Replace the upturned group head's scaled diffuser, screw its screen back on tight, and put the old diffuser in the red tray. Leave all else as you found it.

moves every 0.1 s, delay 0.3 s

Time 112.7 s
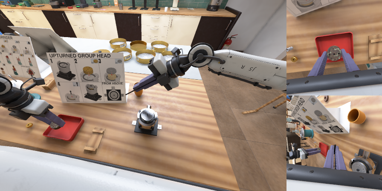C550 R489581325426566513565575487004e604539277 L394614298500600500599500484051e361540231 E510550

L500518500
L500523499
L500524499
L500519500
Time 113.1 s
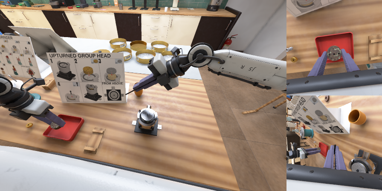C550 R489581325426566514565575488004e603539277 L394616298500600500599500484051e361540231 E510550

L500513501
L501506500
hold
hold
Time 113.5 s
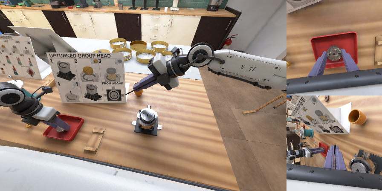C550 R489581325426566514565575488004e604539277 L394626298500600500599500484051e361539233 E510550

L500500500500500499513
hold
L500500500500500500500
hold
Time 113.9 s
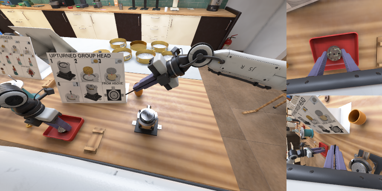C550 R489581325426566514565575488004e604539277 L394628298500600500599500484051e361539233 E510550

hold
hold
hold
hold
